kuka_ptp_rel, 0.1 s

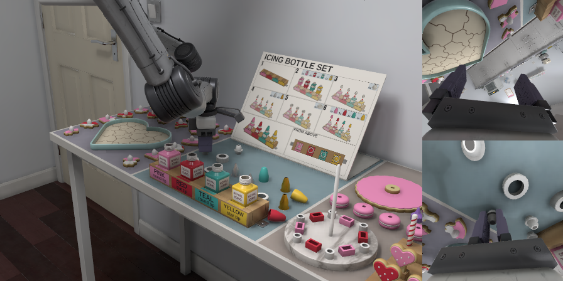R joints 29 5 -90 84 -150 81 -104, 268 79 30, 0 0 -100, 15 -99 0, 16. L joints -21 45 -30 122 75 -80 34, 113 180 140, -50 -59 -64, 19 -79 59, 94. Torso joints 692. Base. Camera 363 -1196 570, -6 92 -38, 100 6 0

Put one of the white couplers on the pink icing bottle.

R: PTP_REL {A1 -0.04, A2 0.95, A3 1.18, A4 3.69, A5 -0.09, A6 2.96, A7 0.38}
R: GRIP(12.0)
L: PTP_REL {A1 -0.05, A2 0.01, A3 -0.01, A4 0.05, A5 -0.01, A6 0.01, A7 0.03}
